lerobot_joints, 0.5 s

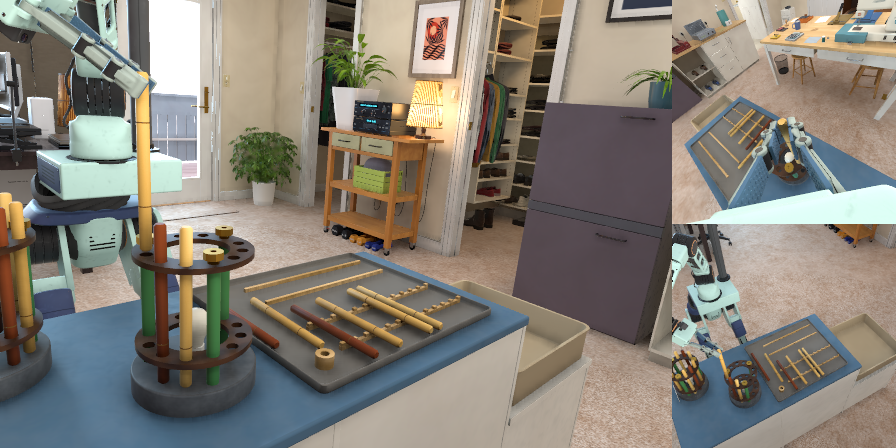R joints 18 27 -24 89 69 77 70, 612 -136 1134, 57 59 -58, 72 -69 0, 15. Torso joints 326. Base. Camera 1232 -363 1131, -71 66 -25, 67 74 7
{"j1.pos": 18.2, "j2.pos": 27.5, "j3.pos": -23.7, "j4.pos": 88.7, "j5.pos": 68.7, "j6.pos": 77.0, "j7.pos": 69.9, "grip.pos": 11, "t1.pos": 325.7, "forward.pos": 0.0, "left.pos": 0.0, "turn_left.pos": 0.0}

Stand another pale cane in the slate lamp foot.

{"j1.pos": 18.4, "j2.pos": 28.2, "j3.pos": -23.4, "j4.pos": 89.7, "j5.pos": 69.3, "j6.pos": 76.3, "j7.pos": 68.4, "grip.pos": 0, "t1.pos": 325.7, "forward.pos": -0.2, "left.pos": 0.0, "turn_left.pos": 0.0}
